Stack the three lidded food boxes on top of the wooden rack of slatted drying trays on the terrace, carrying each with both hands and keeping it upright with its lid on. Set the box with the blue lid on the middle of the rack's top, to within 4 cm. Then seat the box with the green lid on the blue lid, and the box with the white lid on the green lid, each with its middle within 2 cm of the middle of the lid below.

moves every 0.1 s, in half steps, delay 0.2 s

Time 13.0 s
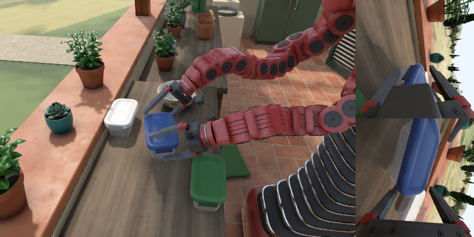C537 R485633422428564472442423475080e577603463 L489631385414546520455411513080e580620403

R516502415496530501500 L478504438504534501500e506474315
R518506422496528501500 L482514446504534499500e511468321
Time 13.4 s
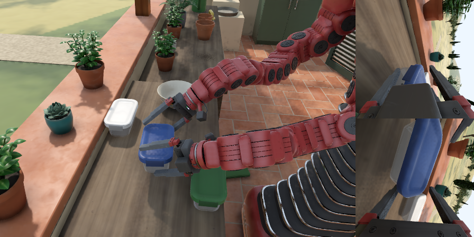C537 R486634410424564486438423485080e578600449 L484632373419547535459412522080e580616375

R515518452493520502500 L494522473508520501500
R512516468493516502500 L496522486507516498500
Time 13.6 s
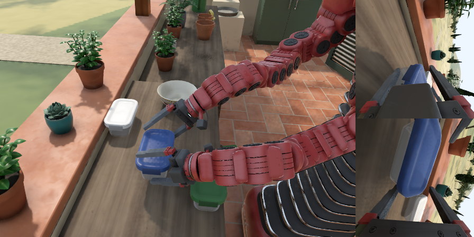C537 R487636405423563491437423489080e578598443 L483634369421546541460412525080e581612363

R512518481496512501500 L496516499506510500500
R508508488
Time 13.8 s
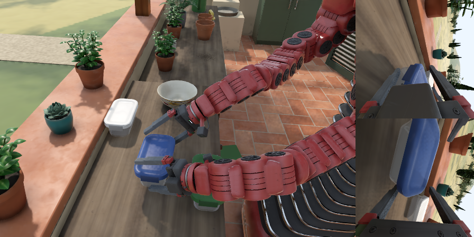C537 R488638402423563495437423493080e579596439 L482637366424546545461411525080e580609356

L501502511
hold
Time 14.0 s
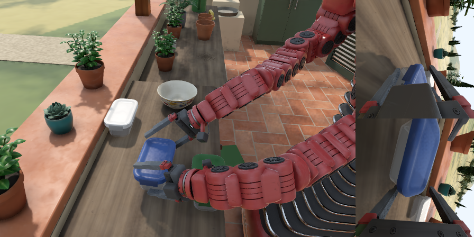C537 R488640401423563497437423494080e579596437 L482638365424546546462411526080e580608354

hold
R504494495
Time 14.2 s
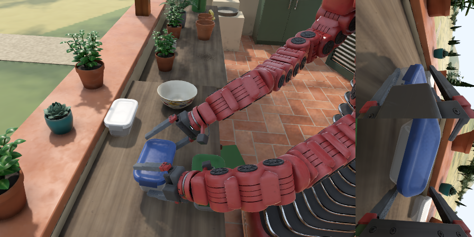C537 R489640401423563497437423495080e579596437 L482638365424546547462411526080e580608354

hold
R504498495 L504500514
R504506495 L504508514
R504516495 L504516514
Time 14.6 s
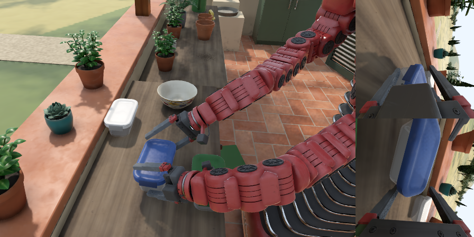C537 R489640401423563497437423495080e579596437 L482638365424546547462411526080e580608354

R504522495 L504522514
R504522493 L503522511
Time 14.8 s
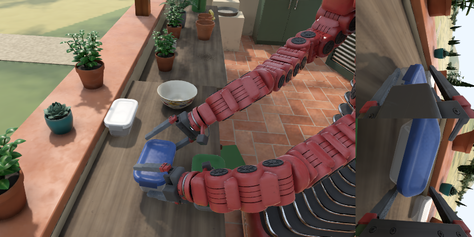C537 R489642402423563497437423495080e579596437 L482640365424546547462411526080e580609354

R504516493 L503520511
R504508493 L503512511
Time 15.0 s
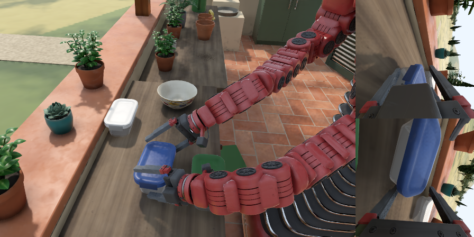C537 R489644402423564497437423495080e580598437 L482642365424546547462411525080e580610354

hold
hold
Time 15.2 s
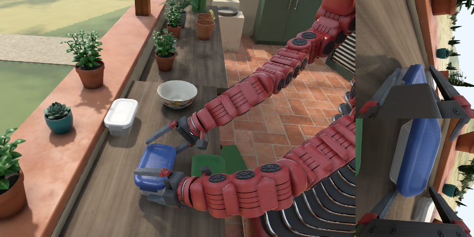C537 R489645401423563497437423495080e580598436 L482644365424546547462411526080e580611354

hold
R506498502 L502496507
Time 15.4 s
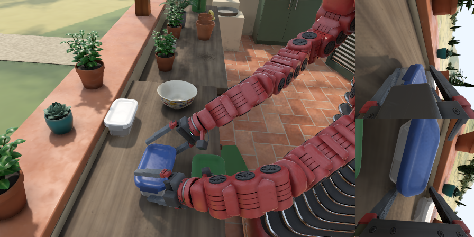C537 R489645401422563497437422495080e580598436 L482644365424546547462411526080e580611354

R509496511 L501494496
R516492522 L505492483
R522482530 L510482468
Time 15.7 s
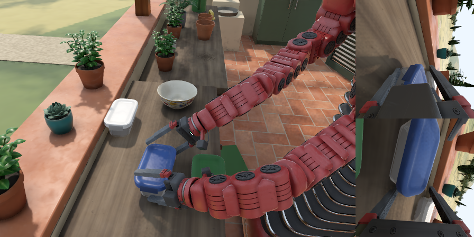C537 R489646401423563497437423495080e580600437 L482644365425546547462411525080e579610353

R530464539497500501500e530536524 L522464459
R532442537499500504500e534518519 L532444460
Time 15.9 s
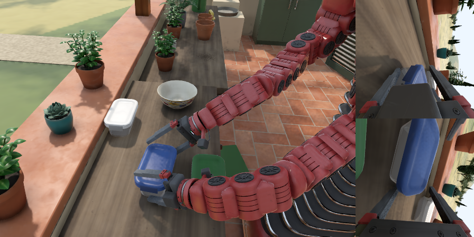C537 R490645403423563496437422495080e582604439 L482644364425546548462411525080e579609351

R530418531498498506500 L543418476502496501500
R526404517499498508500 L554402496501494503500
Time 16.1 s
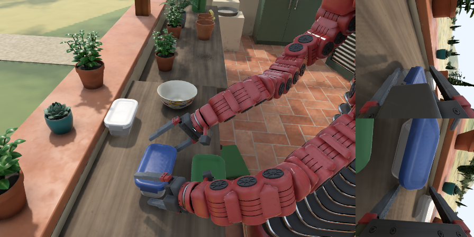C537 R492643405422563495437422496080e585607441 L483641360425545548462411525080e581607349

R535412503498498512500 L568412503501490503500e542526539
R549434492498496514500 L584434501503488503500e543540549
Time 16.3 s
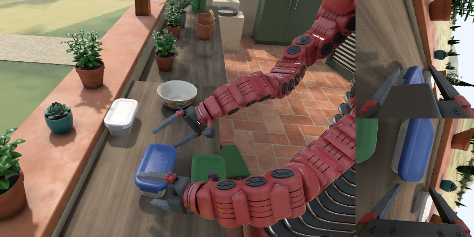C537 R495636408421562494439421496080e588606441 L487635357424545547462411524080e584608349

R566458485497496516500 L598458495503486505500
R580476479497494516500 L611476489505484506500
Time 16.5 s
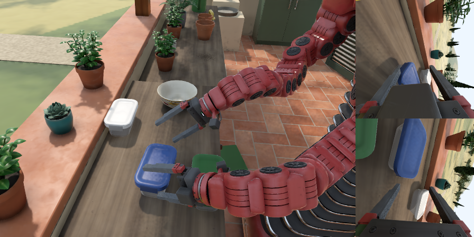C537 R497629408419559494441419496080e592606439 L492628358423545545462411523080e587611354

R589488478498494518500 L622490486505482506500
R600492475498494520500 L628498482505482504500
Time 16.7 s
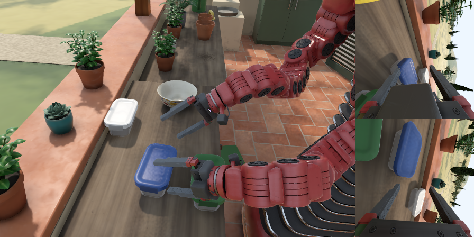C537 R502626406417556491445417496080e599609437 L500625357420543542462410521080e591616359

R605492474497494522500 L619500475505482504500
R604496476497496522500 L593500465505482504500e555538505
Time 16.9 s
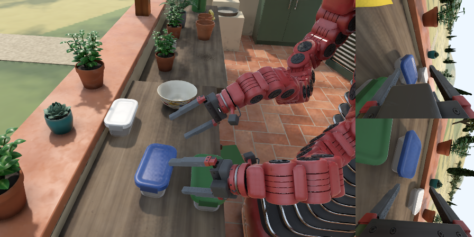C537 R510625404415551489449414495080e609613435 L510624356417541537462409517080e595621364

R593492479498496520500 L560498456505482506500e547532485
R575496482498496518500 L532498458503486505500e537524476
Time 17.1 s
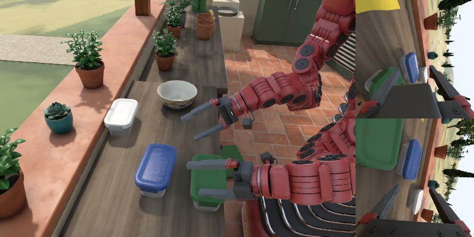C537 R518624402412546487454411495080e619617433 L520624353414540533463408514080e600624366

R555496486498496512500 L513498464501490503500e524514476
R532498491499498508500
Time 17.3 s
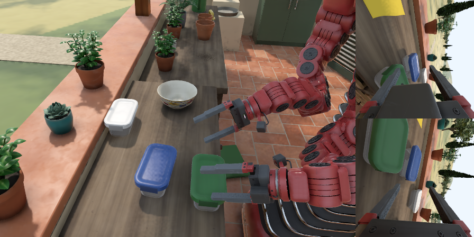C537 R526624400410541485459409496080e627620432 L524624349412538529463408511080e604627364

L503496490
hold
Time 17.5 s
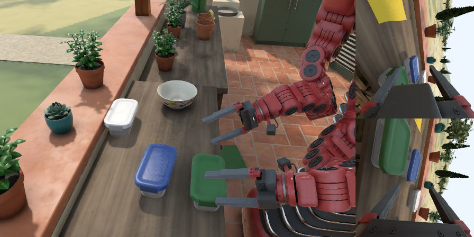C537 R530624399409538484462408495080e631622432 L525624346411537526464407510080e605628362

hold
hold
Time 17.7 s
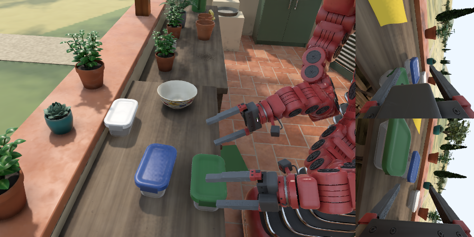C537 R531624399409537484463407495080e631622432 L525624346411537526464407509080e605627362

hold
hold
L501496503
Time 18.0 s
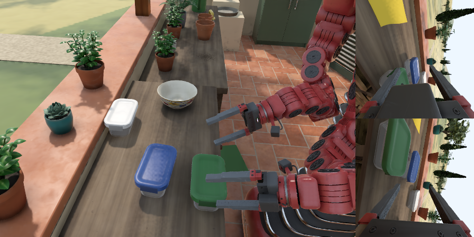C537 R531624399408537484463407495080e631622432 L525624345411537526464407509080e605628362

L501496504
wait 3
R503516503 L503516499499498502500e507516498
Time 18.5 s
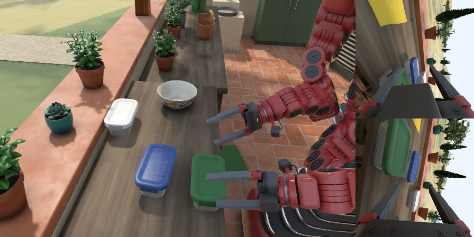C537 R531624399408537484463407495080e631622432 L525624346411537526464407509080e605627362

R501536504 L503536499e516532501
R499564504502500501500 L503564499499496502500e524550510
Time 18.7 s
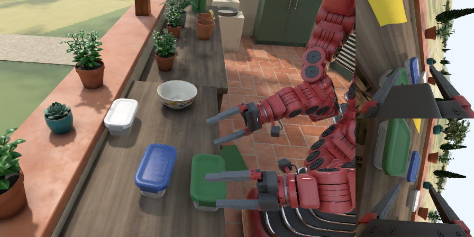C537 R531624399408537484463407495080e631623432 L525624346411537526464407509080e605628362

R496578501 L501578504498496499500
R488580490 L495578515498496499500
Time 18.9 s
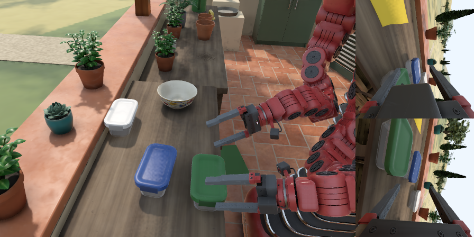C537 R530629399408537484463407495080e631625433 L525629345410537525464407509080e607631363

R482568477 L488566525498496499500
R476544471 L485544535
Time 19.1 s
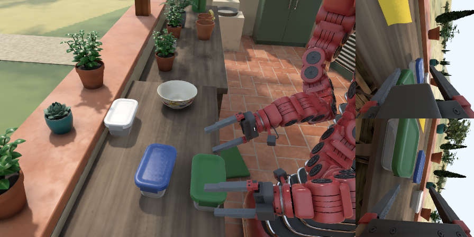C537 R530636398408537485464407495080e631630435 L525636346410537524464407509080e609636365

R476524471 L483524534
R482512471501498498500 L487508534
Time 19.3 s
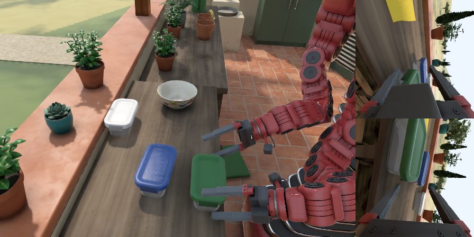C537 R528641396408537485464407495080e628632435 L523641348410537523464407509080e609639369

R489502475 L495504530
R496498480 L499500523
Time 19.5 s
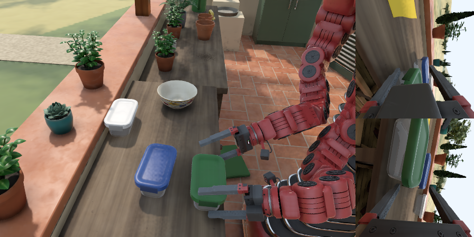C537 R525642393408537485464407494080e625632435 L522642351410537522464407509080e608640371

hold
hold
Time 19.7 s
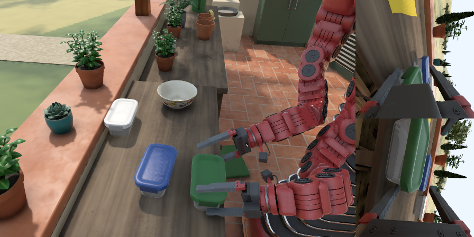C537 R525643392408537485463407494080e624631434 L522642353410537522464407509080e608641373

hold
R504486495 L499488508
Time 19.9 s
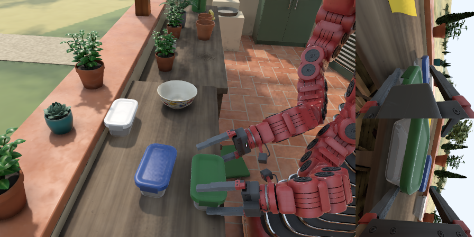C537 R524643392409538485463407493080e623631434 L522642353410538522464407510080e608641373

R502476494 L497476510
R497458495 L492458512
R493442496497500501500 L488442513
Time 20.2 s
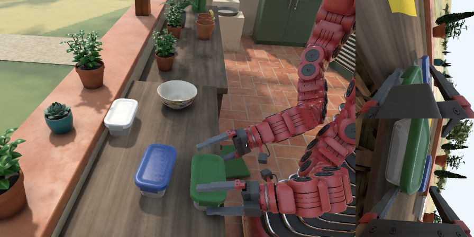C537 R524642392409538485463407493080e623630433 L522642353410538522464407510080e607640373

R485424500 L479424514504504501500
R474412502496502501500 L467412517
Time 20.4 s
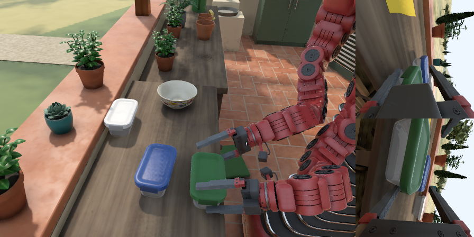C537 R524639392409538485463407493080e622628433 L521639353410538521463407510080e606638373

R455410509496504501500 L448410525504508501500
R435416513496506501500 L427416531502508501500
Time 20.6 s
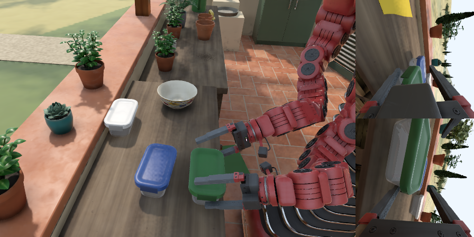C537 R522633392408538486463407492080e621624432 L519633353410538522464407510080e603634371

R418438520496506501500 L406440539502512501500
R405458522496508501500 L390460543502512501500
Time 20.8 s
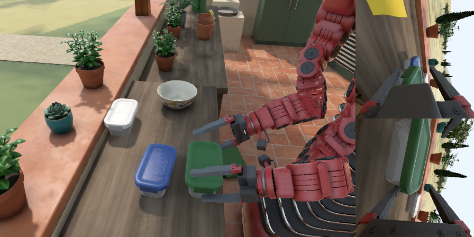C537 R519626393408538488463407494080e616619431 L515626354410537523464407511080e598629370

R402478524496508501500 L387482544504512499500
R407490521496506501500 L392488541504510501500
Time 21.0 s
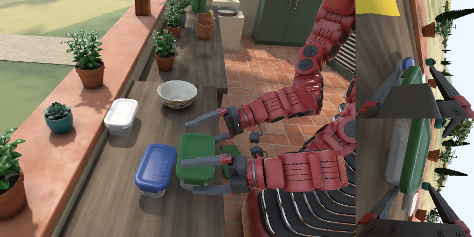C537 R511622395408538490463407494080e608615431 L507622357411538525464407512080e592625368

R418492520496504501500 L408492540504508501500
R433494514496502501500 L424494535504508501500
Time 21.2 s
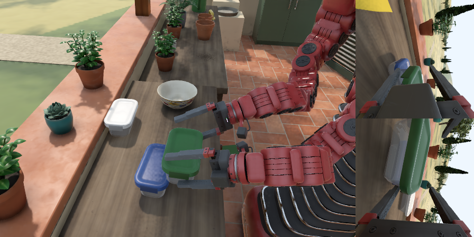C537 R503620398408538493463407495080e601612433 L497621359412538528464407513080e587621367

R448492511 L445494529
R465496504496500501500 L461494523
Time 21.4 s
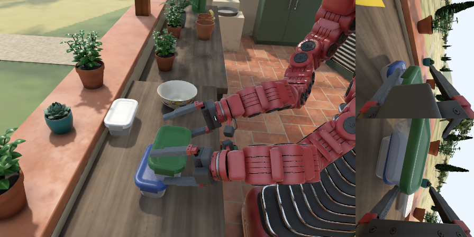C537 R496621400408538495462407496080e595610434 L489620362412537530465407514080e583619367

R481492500 L477494518
hold
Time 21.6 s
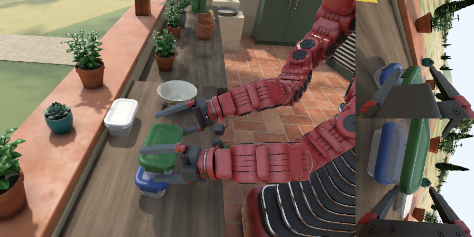C537 R491621401408538496462407496080e592609435 L485620363413537531465407514080e581617366

hold
hold
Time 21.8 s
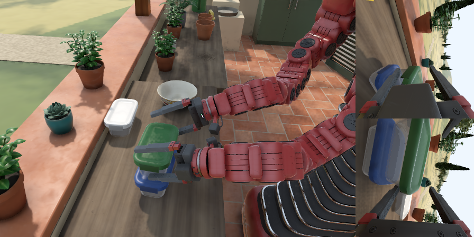C537 R490620402408538496462407496080e590608435 L482620364413537531466407514080e580617367

R504496493 L503496511
hold
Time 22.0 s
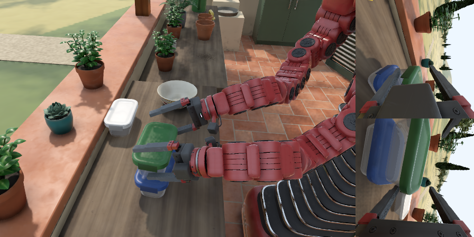C537 R489620402408538496462407496080e590608435 L482620364412537531466407514080e580617367

R504500493 L503500511
R504504493 L503506511
R504512493 L503512511
R504518493 L503518511
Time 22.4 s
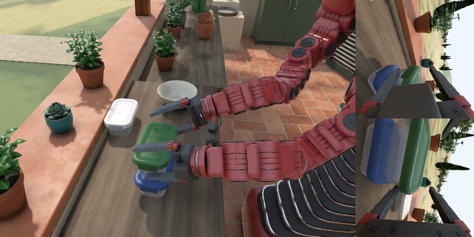C537 R489621402408538496462407496080e590608436 L482620364412537531466407514080e580617367

R504520493 L503520511
R505518491 L503520511
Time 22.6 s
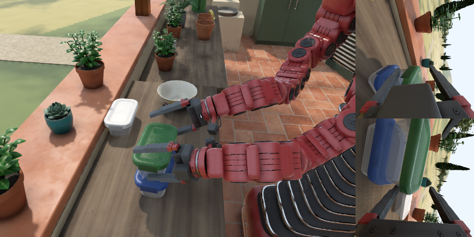C537 R489622402408538496462408496080e590609436 L482622364412537531466407514080e580618367

R505514491 L503518509
R505510491 L501512509
